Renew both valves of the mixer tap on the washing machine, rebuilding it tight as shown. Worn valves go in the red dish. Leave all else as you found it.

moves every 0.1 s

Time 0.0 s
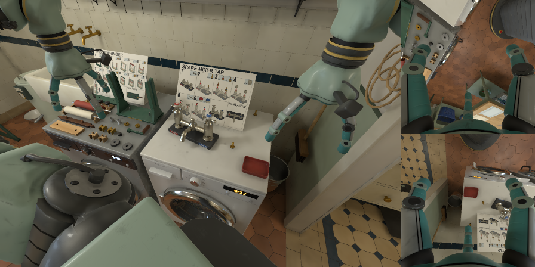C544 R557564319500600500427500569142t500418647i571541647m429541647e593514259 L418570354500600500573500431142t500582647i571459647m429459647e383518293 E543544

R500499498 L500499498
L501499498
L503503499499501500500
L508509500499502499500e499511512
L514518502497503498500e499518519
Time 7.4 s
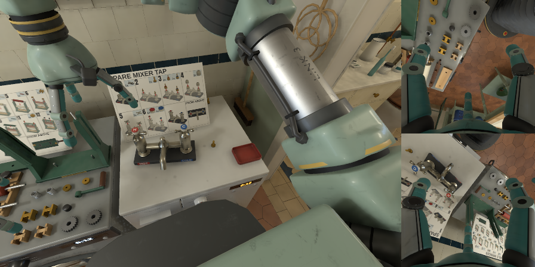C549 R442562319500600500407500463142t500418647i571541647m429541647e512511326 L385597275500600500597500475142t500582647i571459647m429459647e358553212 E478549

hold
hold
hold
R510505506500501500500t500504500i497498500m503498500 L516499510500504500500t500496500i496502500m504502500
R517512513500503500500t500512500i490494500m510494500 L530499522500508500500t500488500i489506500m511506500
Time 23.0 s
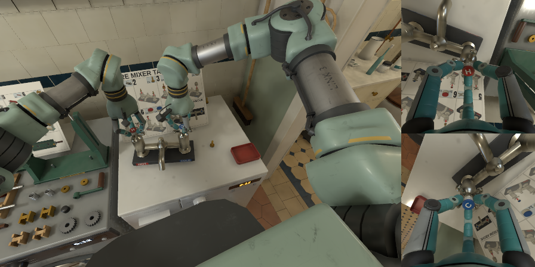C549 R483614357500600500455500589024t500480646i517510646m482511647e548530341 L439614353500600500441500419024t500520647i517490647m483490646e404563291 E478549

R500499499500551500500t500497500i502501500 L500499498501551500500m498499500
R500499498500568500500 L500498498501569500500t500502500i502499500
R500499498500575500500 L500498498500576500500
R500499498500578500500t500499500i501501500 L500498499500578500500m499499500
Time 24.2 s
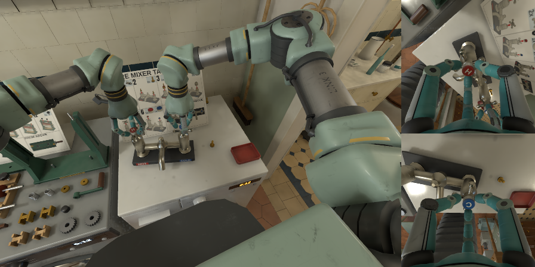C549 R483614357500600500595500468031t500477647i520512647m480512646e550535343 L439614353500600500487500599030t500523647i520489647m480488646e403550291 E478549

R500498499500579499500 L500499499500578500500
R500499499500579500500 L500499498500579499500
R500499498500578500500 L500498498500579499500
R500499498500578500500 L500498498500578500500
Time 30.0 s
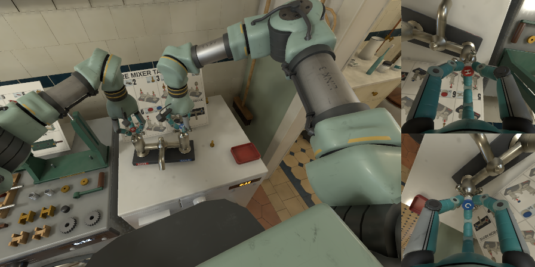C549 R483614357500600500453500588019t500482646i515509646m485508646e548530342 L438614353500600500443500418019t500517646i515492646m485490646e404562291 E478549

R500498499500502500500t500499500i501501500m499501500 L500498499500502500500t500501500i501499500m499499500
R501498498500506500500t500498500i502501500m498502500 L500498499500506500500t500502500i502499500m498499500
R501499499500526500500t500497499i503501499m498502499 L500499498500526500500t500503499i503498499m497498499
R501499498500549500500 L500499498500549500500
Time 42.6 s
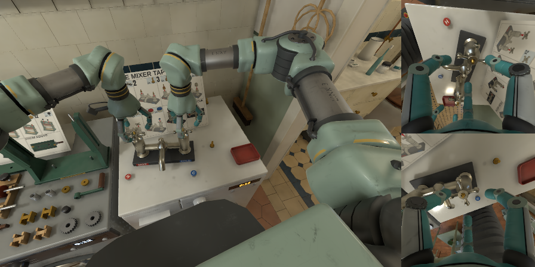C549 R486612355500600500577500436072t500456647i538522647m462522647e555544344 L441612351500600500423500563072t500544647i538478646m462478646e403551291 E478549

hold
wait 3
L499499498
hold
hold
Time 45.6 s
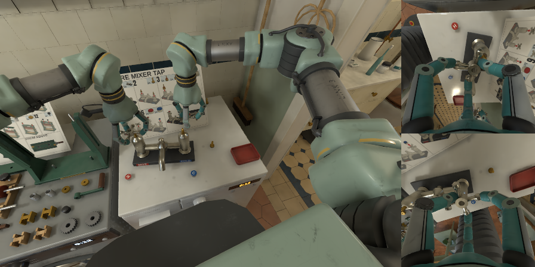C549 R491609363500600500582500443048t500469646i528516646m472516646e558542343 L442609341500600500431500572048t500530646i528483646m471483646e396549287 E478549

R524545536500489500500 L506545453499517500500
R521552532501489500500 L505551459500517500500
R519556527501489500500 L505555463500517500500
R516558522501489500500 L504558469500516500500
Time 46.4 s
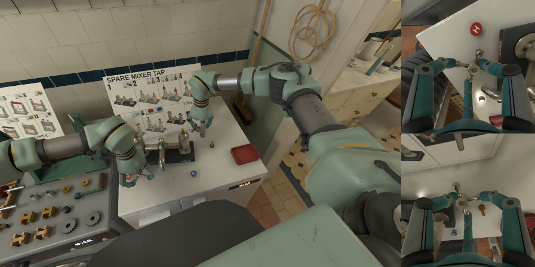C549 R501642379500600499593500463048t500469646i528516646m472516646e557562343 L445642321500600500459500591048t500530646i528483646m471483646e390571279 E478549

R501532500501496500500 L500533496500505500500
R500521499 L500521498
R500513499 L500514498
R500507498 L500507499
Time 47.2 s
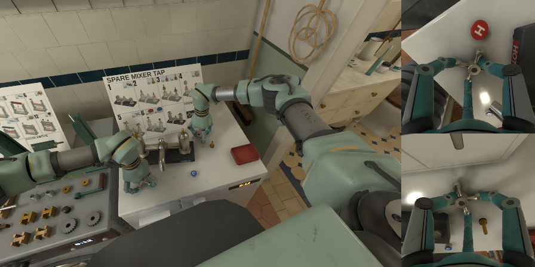C549 R501655380500600500594500467048t500469646i528516646m472516646e555569342 L445655320500600500465500594048t500530646i529483646m471483646e391578278 E478549

hold
hold
L500498500
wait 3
Rm515490494
hold
Rt500509497i488494496m511492496 L500499498t500491497i489506496m511507496
Rt500503499i496498499m504497499 Lt500497499i496502499m504503499
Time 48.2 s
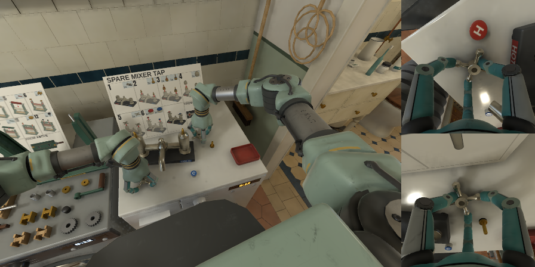C549 R501655380500600500594500467048t500469646i528516646m472516646e555569342 L445655320500600500465500594048t500530646i529483646m471483646e391578279 E478549

R500499499500499500500t500499500i501500500m500501500 L500499498501499500500t500501500i501500500m499500500
R500499499500498500500t500498500i502501500m499501500 L500499499500498500500t500502500i502499500m498499500
R500498499t500497500i503501500m498502500 L500498499t500503500i503499500m497498500
R500494498t500496500i503502500m497502500 L500494499t500504500i503498500m497498500
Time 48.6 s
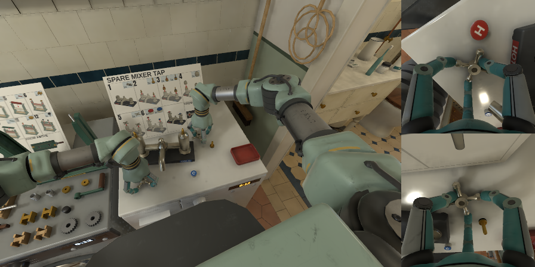C549 R501655380500600500595500468052t500467646i530518646m470517647e555569343 L445655320500600500464500593053t500532647i531482646m469482646e391578279 E478549

R500489498500499500500t500495500i503502500m496502500 L500489499500499500500t500505500m497498500
R500482498i502501500 L500483499t500504500i501499500m499500500
R500476498500501500500m499501500 L500476499501501500500
R501468492500505500500 L500465499500507500500
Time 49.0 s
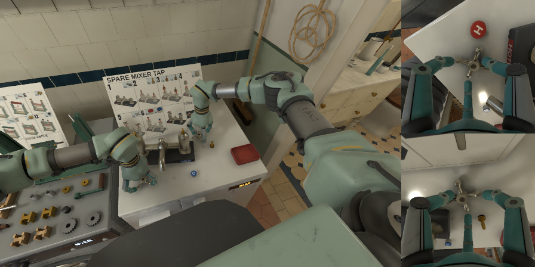C549 R501651380500600500595500469061t500462646i533519646m467519647e556566343 L445651320500600500463500593060t500538647i533481646m467481646e391575279 E478549

R501462485500511500500 L499452501500515500500
R501456476500516500500 L498442505500522500500
R499453469500519500500 L498437510500525500500
R496452466500521500500 L497436517500527500500
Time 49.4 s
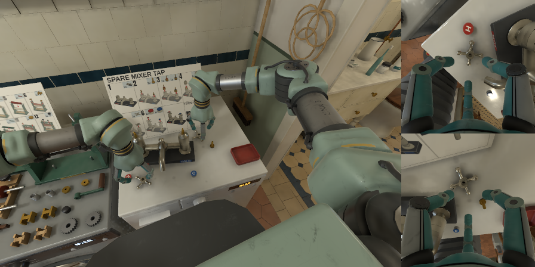C549 R502638374500600500590500455061t500462646i533519646m467520647e562558343 L444635322500600500482500598060t500538647i533481646m467481646e389563280 E478549

R491452465500521500500 L496438524500527500500
R485452467499521500500 L493443533500527500500
R478453469499521500500 L491449541500527500500
R471455472499521500500 L489460549500527500500
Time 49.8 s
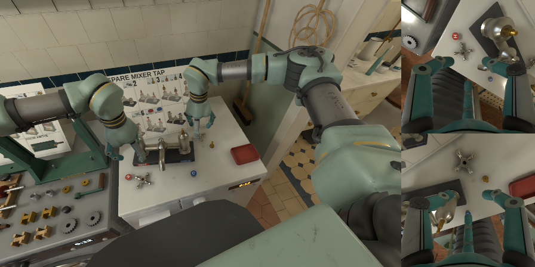C549 R497623364500600500577501436061t500462646i533519646m467520647e564550343 L442616332500600500512500599060t500538647i533481646m467481646e392548284 E478549

R466460476500520500500 L489471554500527500500
R463469482500519500500 L489488552500526500500
R465483487500516499500 L491504545500523500500
R475504493499511499500 L494521530501516500500
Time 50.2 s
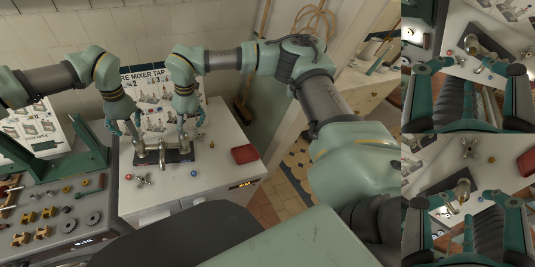C549 R487613358500600500561501421061t500462646i533519646m467520647e555545344 L439610349500600499539501592060t500538647i533481646m467481646e401542290 E478549

R486522495499506500500 L497532515
R496529498 L499532504
R499525498 L500526499
R500515499501500500500 L500515498
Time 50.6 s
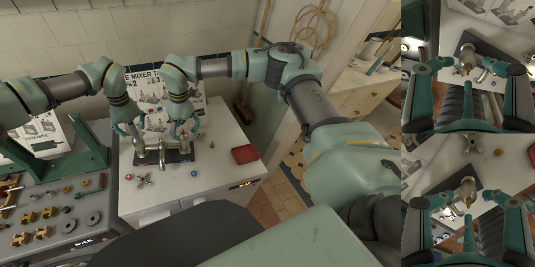C549 R483619357500600499557499418061t500462646i533519646m467520647e552550344 L439619353500600500546500589060t500538647i533481646m467481646e404549292 E478549

R500507498
L499501498500500500500
hold
L500499498
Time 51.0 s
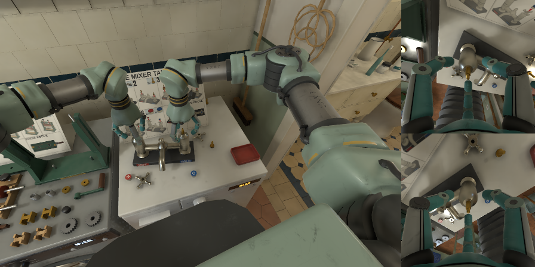C549 R483622357500600500557500418061t500462646i533519646m467520647e552552344 L438622353500600500546500589060t500538647i533481646m467481646e404550292 E478549

hold
hold
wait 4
R500509499t500505500i496498500m504497500 L500510498t500495500i496502500m504502500
R500520499 L500520498
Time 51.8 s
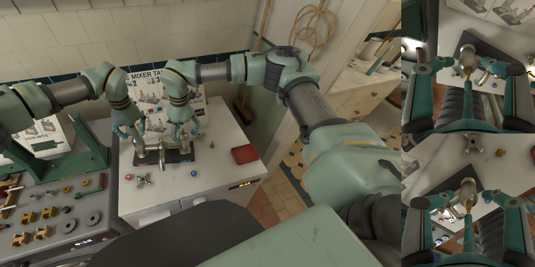C549 R483623357500600500557500418059t500463646i533519646m467519647e552552344 L438622353500600500546500589059t500537647i532481646m467481646e404550292 E478549

R500525498t500505500i496498500m504497500 L500525497t500495500i496502500m504502500
R500521498t500505500i496498500m504497500 L500520498t500495500i497502500m504502500
R500511499t500505500i496498500m504498500 L500512498t500495500i497502500m504502500
Rt500505500i496498500m504498500 Lt500495500i497502500m504502500
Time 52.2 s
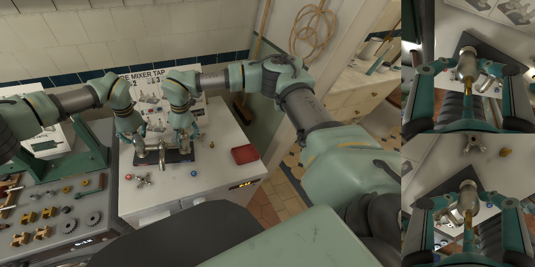C549 R483630357500600500557500418045t500471646i527516646m473515647e551556344 L439630352500600500546500589045t500529647i527484646m473484646e405555292 E478549

Rt500505500i496498500m504498500 Lt500495500i497502500m504502500
R500499498t500504500i496498500m504498500 Lt500499500i497502500m503502500
Rt500499500i499499500m501500500 Lt500501500i497502501m504502501
Rt500505498i493496497m507496497 Lt500496499i497502499m503502499
Rt500512496i486492494m514492494 Lt500489496i490506496m510506496
R500498499t500515494i483490492m517490492 L500498499t500484494i483509492m517510492
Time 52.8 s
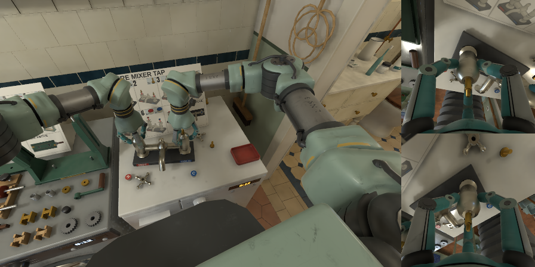C549 R483631357500600500557500418039t500474646i524514646m476514646e551557344 L438630353500600500546500589039t500526646i525486646m476486646e405555292 E478549

R500491499t500515494i482489492m518489492 L500491499t500483493i482510491m518511491
R500482499 L500483498t500485494
R500471498 L500471498i483510492
R500462498 L500462498
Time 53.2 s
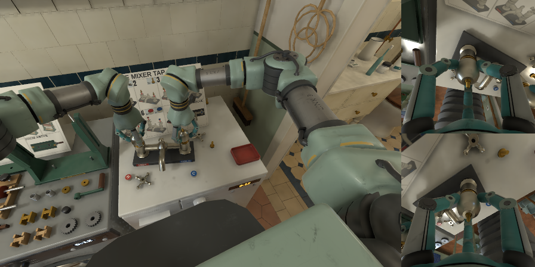C549 R483625357500600500557500418038t500474646i524514646m476513646e552554344 L439625352500600500546500589038t500526646i524486646m476487646e404553292 E478549

R500454498 L500454498m518510491
R502451497500501500500 L498451498
R513464491500507500500 L487462499
R525484485500514500500 L475480499
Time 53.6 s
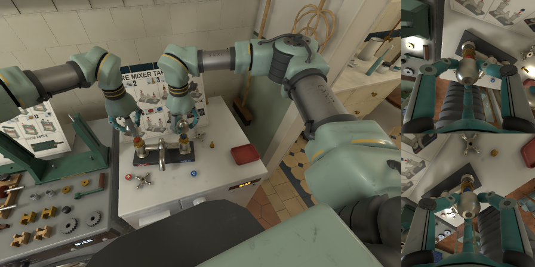C549 R484613356500600500555500417038t500474646i524514646m476513646e553546344 L438613353500600500546500589038t500526646i524486646m477487646e403544291 E478549

R536512480500521500500 L464508499
R540532478500525500500 L462531500
R540547478499526500500 L464549499
R537554479499527500500 L469558499
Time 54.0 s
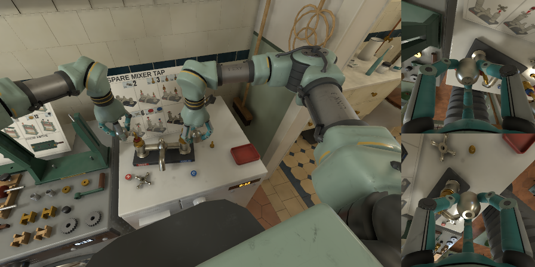C549 R497622350500600500530500404038t500474646i524514646m476513646e565551343 L425621353500600500546500589038t500526646i524486646m477487646e399548289 E478549

R532558481499527500500 L475561499e499547499
R527560483500527499500 L481562499e504547500
R520559487500525499500 L488560498
R514555491500522500500 L492555498
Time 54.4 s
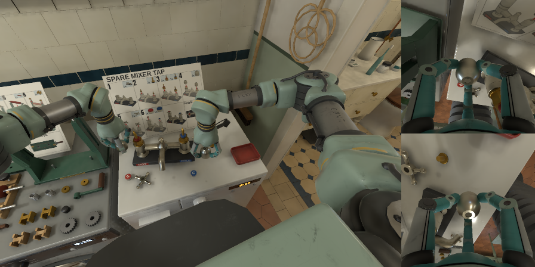C549 R506641345500600500501500400038t500474646i524514646m476513646e574565340 L419641353500600499546500589038t500526646i524486646m477487646e398561288 E478549

R507544495500515500500 L496544498
R503533497 L498533498
R501522498 L500521498
R500514498 L500514498
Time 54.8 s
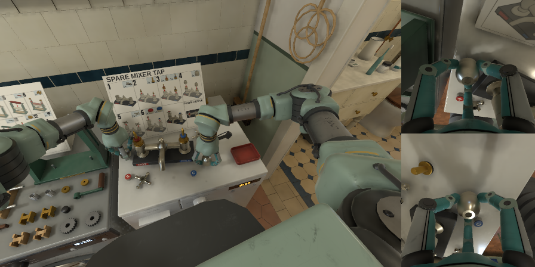C549 R507652344500600499491499400038t500474646i524514646m476513646e574573338 L418652353500600500546500589038t500526646i524486646m477487646e401569288 E478549

R500508498 L500507498
R499502498501500500500
hold
hold
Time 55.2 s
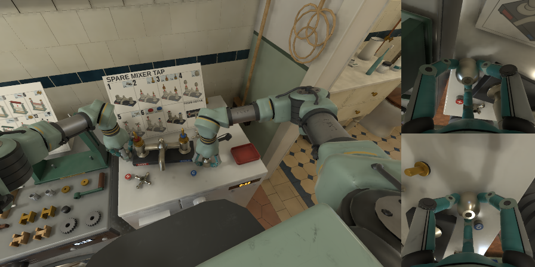C549 R507654344500600500490500400038t500474646i524514646m476513646e574575338 L418654353500600500546500589038t500526646i524486646m477487646e402571288 E478549

hold
R500499499500499500500t500511496i486492494m514492494 Lt500489496i487508495m514508494
Rt500504499i495497499m505497499 L500499498500499500500t500496499i495503499m505503499
R500499499500498500500t500499500i501500500m499500500 L500499498500498500500t500501500i501500500m499500500
R500497499t500498500i502501500m498501500 L500497498t500502500i502499500m498499500
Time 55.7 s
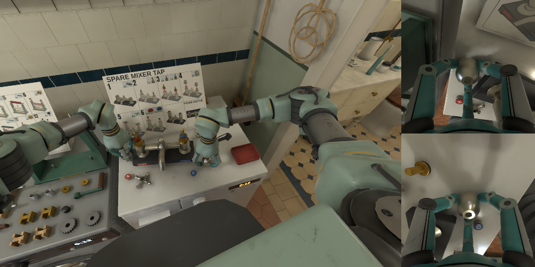C549 R507654344500600500491500400040t500473646i525515646m475514647e574575338 L418654353500600500545500589040t500527647i525486646m476486647e402571288 E478549

R500491499t500497500i503501500m498502500 L500491498500498500500t500503500i502498500m497499500
R500482499500499500500t500496500i503502500m497502500 L500482498t500504500i503498500m497498500
R500469499t500495500i503502500m497502500 L500469498t500505500i504498500m497498500
R499460498500501500500i502501500 L500460499500503500500i502499500
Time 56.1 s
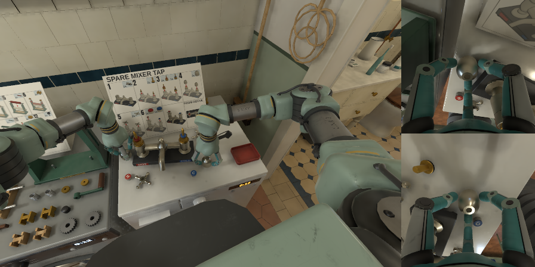C549 R507650344500600500493500400048t500468647i528517646m472516646e575572338 L418650353500600500544500590048t500531647i529484646m472484647e400568288 E478549

R494455496500512500500 L503452502500519500500m498499500
R488454494500524500500t500499500 L505450506500537500500t500501500
R479454493500535500500 L510448511500552500500
R473453494500541500500 L514448513500560500500
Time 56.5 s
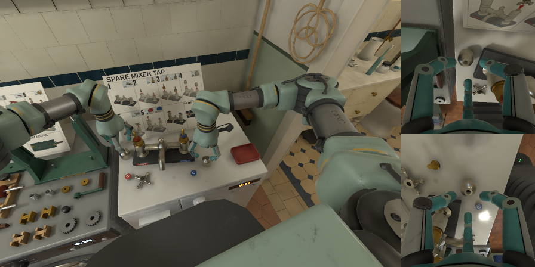C549 R504636343500600500473500404051t500466646i529517646m471517646e574566340 L420635355500600500569500572052t500534647i529483646m471483647e400558289 E478549

R469452497500543500500 L518448514500563500500
R467452501500545500500 L521448512500564500500
R467453507500545500500 L524449507500564500500
R468455513500545500500 L527450501500564500500
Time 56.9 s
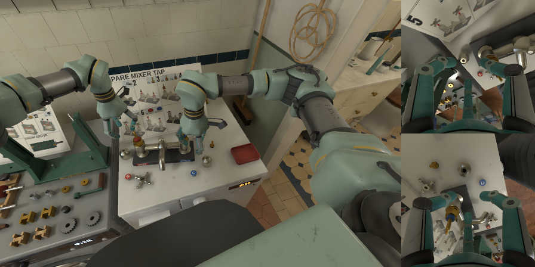C549 R494621343500600500431500428051t500466647i529517646m471517647e564562342 L426618360500600500599500511052t500534647i529483646m471483647e406546292 E478549

R470458522500545500500 L531455490500564500500
R473465529500544500500 L532465482500564500500
R479482531500541500500 L527488477500562500500
R486501528500536500500 L519512478499556500500
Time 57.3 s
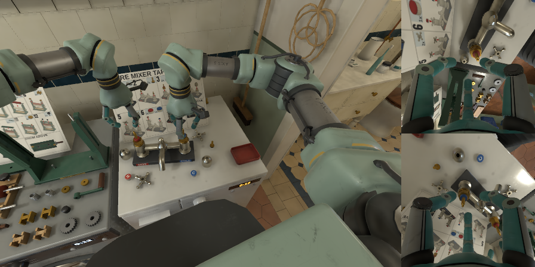C549 R485609352500600500405500469051t500466647i529517646m471517647e554557344 L436607356500600501582501443052t500534647i529483646m471483647e407536292 E478549

R493519519500524500500 L510530484499539500500
R497530510500513500500 L505537491
R499530502 L502532496500508500500
R500524499 L501525497
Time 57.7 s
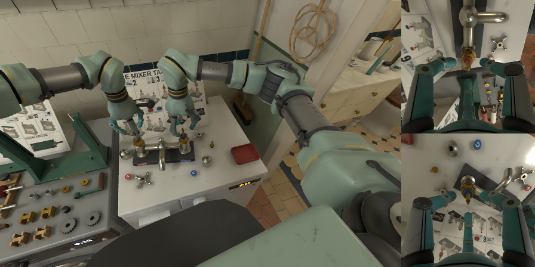C549 R483617357500600499400500490051t500466647i529517646m471517647e552562343 L439617353500600500558500419052t500534647i529483646m471483647e406541292 E478549

R500514498 L500514498
R500506498501500500500
R500501498
L500499498
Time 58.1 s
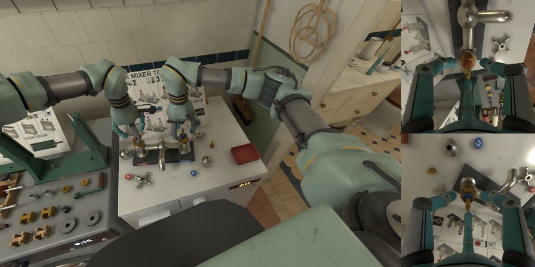C549 R483621357500600500400500491051t500466647i529517646m471517647e552565343 L438621353500600500558500418052t500534647i529483646m471483647e406544292 E478549

hold
hold
hold
R500510499500499500500t500505500i496498500m504498500 L500510498t500495500i496502500m504502500
R500520498500498500500 L500520498500501500500
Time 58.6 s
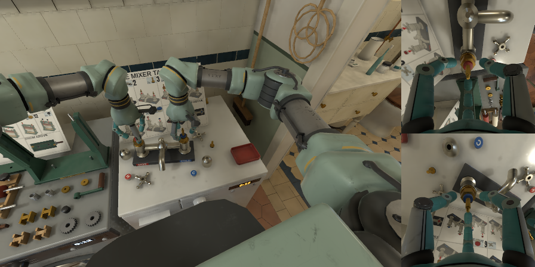C549 R483622357500600500400500490047t500469647i527516646m473516647e552565343 L439622353500600500558500418048t500531647i528484646m472484647e406544292 E478549

R500525498500497500500t500505500i496498500m504498500 L500525498t500495500i496502500m504502500
R500521499t500505500i496498500m504498500 L500520499t500495500i496502500m504503500
Rt500505500i496498500m504498500 L500511499t500495500i496502500m504503500
R501505498t500505500i496497500m504498500 Lt500495500i496502500m504502500
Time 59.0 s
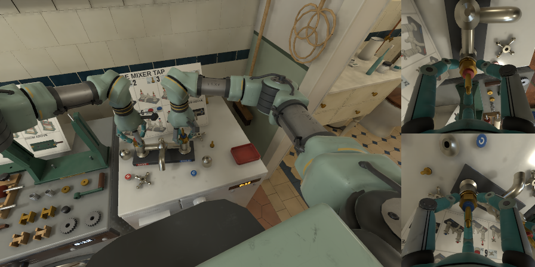C549 R483629357500600500401500488036t500475646i523514646m477513647e552570342 L439629353500600500557500418036t500525647i523486646m477487647e406549293 E478549

R500500498t500505500i496497500m504497500 Lt500495500i496502500m504502500
Rt500505500i496497500m504497500 Lt500495500i496502500m504502500
Rt500505500i496498500m504497500 Lt500495500i496502500m504502500
Rt500499500i496498500m504498500 Lt500501500i496503500m504503500
Rt500506497i493496497m507496497 L499499499t500501500i499501500m500500499
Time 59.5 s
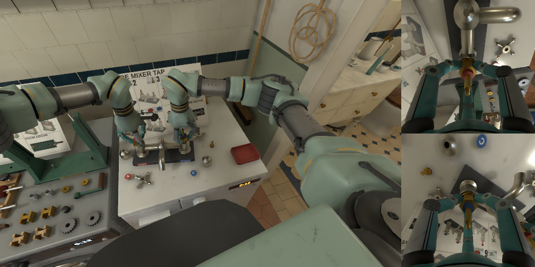C549 R483629357500600500401500488028t500479647i519511647m481511647e552570342 L439629353500600500557500418028t500521647i519489647m480489647e406549293 E478549

Rt500518491i480488488m520488488 Lt500488495i487508494m514508493
Rt500528484i469482477m531482477 Lt500476488i475514484m526515483
R500498499500497500500t500529483i467481474m533481474 L500499498500497500500t500475487i473515482m528516482
R500498499500477500500 L500498499500477500500t500478489i476514485m525514485
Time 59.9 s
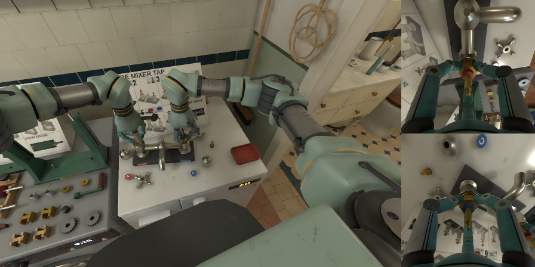C549 R483629357500600500401500487024t500481646i517510646m483510646e552570342 L438629352500600500557500418024t500519646i517490646m482490646e406549293 E478549

R500497499500453500500i468481475 L500498499501454500500e500510501
R499497499500434500500m533482475 L500498499501436500500t500478488i474514483m525516483
R499497500500426501500i472478477m536485475 L500498499501427500500t500475486i468513480m525521481
R498497501500423501500i476475478m538488475 L500498500501424500500t500472483i463511475m524525478
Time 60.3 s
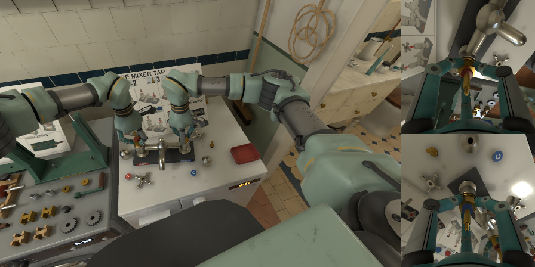C549 R484630357501600500417500444024t500481646i512514645m478505646e552566344 L438629353500600500588500452025t500519646i522495646m488485645e405552293 E478549

R498497501500422501500 L500498501500423500500t500471482i460511473m524527477
R498497499500422500500i474476477m538486474 L500498500500423500500
R499497498500422500500i471478476m535484475 L499498499500423500500i464514475m528525476
R500497498500423500500i469479475 L500498498500424500500i466516475m531523475
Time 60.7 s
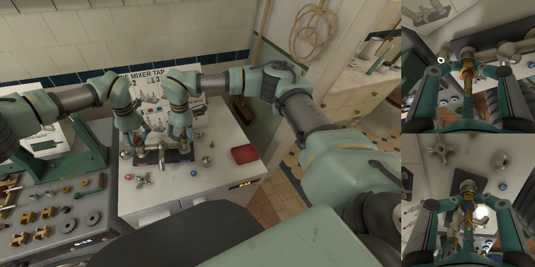C549 R483629357500600500499500400023t500481646i518509646m484511646e551560343 L438629353500600500590500544023t500519646i516490645m482490646e405554292 E478549

R501497498500423500500 L500498497500424500500
R501497498500423500500 L500498497500424500500
R501497498500423500500i468480475m532481476 L501498497500424501500
R501497499500423500500 L501498497500424501500e503515501
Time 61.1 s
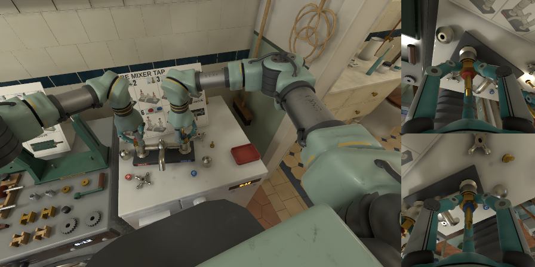C549 R483629357501600500567499426023t500481646i518509646m484511646e551555344 L438629353500600500537500593023t500519646i516490645m481490646e404557292 E478549

R501497499500423501500 L501498497500424501500t500472483i468517476
R500498499500423501500 L501498497501424500500
R500497499500423500500 L501498498500424500500
R500498499500423500500 L501498498500424500500
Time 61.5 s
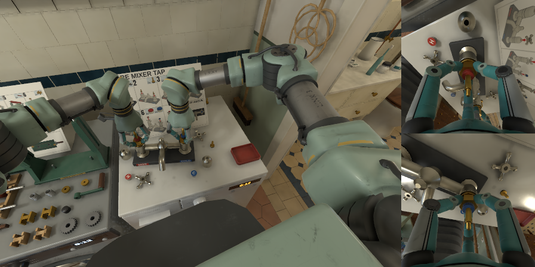C549 R483629357500600500599500513023t500481646i518510646m483510646e550550344 L438629353500600500446500584023t500519646i516490645m482490646e404561291 E478549

R500497499500423500500 L501498498500424500500
R500497499500424500500 L502498499500424500500
R500497499500423500500 L501498499500424500500
R500497499500423500500 L501498499500424500500
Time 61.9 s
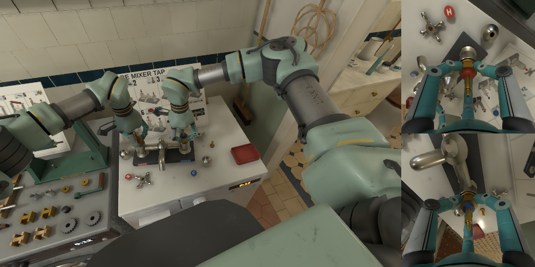C549 R483629357500600500556500583023t500481646i518510646m483510646e549546344 L438629352500600500401500516023t500519646i516490645m482490646e404565291 E478549

R500497499500423500500 L501498499500424500500
R500497499500423500500 L501498499500424500500e507518500
R500497499500427500500 L501498499500428500500
R500498499500447500500 L500498499500448500500
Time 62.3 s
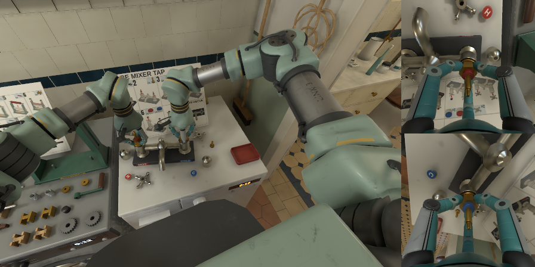C549 R483629357500600500485500599023t500481646i518510646m483510646e547543344 L438629352500600500416500445023t500519646i516490645m482490646e405570290 E478549

R499498499500470500500 L500498500500471500500
L500498500500489500500
hold
hold
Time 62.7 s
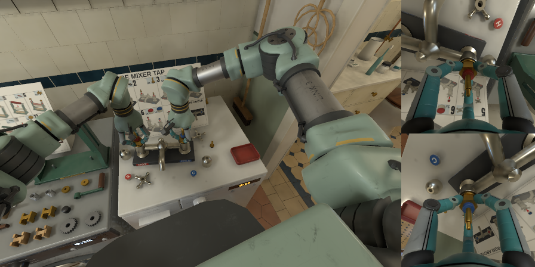C549 R483629357500600500450500587023t500481646i518510646m483510646e547542344 L438629353500600500441500419023t500519646i516490645m482490646e405572290 E478549

Ri468480475m532481476
Rt500515493i482489490m518489490 Lt500485493i482510490m518512490
R499498499500501500500t500501500i499500500m501500500 L500498499500502500500t500499500i499500500m501500500
R500498499500502500500t500499500i501501500m499501500 Lt500501500i501499500m499499500
R500498499500503500500t500498500i502501500m498502500 L500498499500503500500t500502500i502498500m498499500
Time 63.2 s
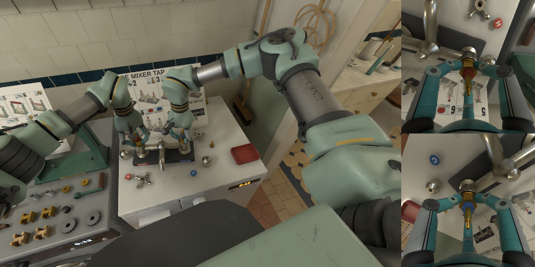C549 R483629357500600500451500587028t500478647i520510646m481511646e547542344 L438629353500600500440500420028t500521647i518489646m480489646e405572290 E478549

Rt500497499i503502499m498502499 Lt500503499i502498499m498499499
R500499498500503500500t500495500i505503500m495503500 L500499499500503500500t500507500i505497500m495497500
R500499498500515500500t500494499 L500499499500515500500t500507499i506497500
R500499498500537500500t500496500m496502500 L500499498500538500500t500504500
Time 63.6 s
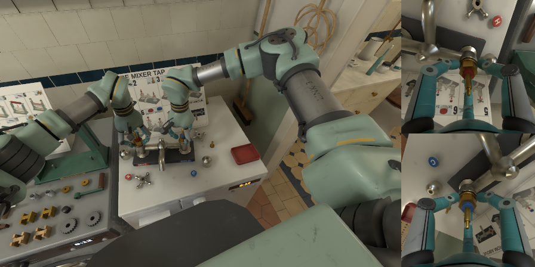C549 R483629357500600500459500591039t500472646i524513646m477514646e547542344 L439629353500600499434499425040t500528646i523486646m475487646e406571290 E478549

R501499498500559500500i502502500m498501500 L500498498501559500500
R501499498500572500500 L500498498500572500500
R500498498500577500500 L500498498500576500500m500499500
R500499498500578500500 L499498499500577500500
